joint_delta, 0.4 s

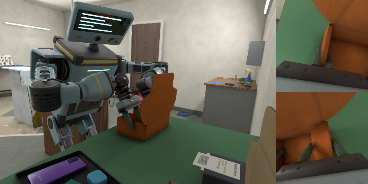R joints 104 33 -81 117 52 -89 80, 526 -100 59, 50 5 -87, 3 -100 -4, 64. L joints 119 31 -105 115 -124 76 -87, 523 105 22, 49 1 -87, 2 -100 0, 9. Torso joints 403. Base. Camera 962 -710 358, -57 80 -20, 81 59 4

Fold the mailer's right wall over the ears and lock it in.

R496504490497491498492475 L496500496500487497506499 B500500500
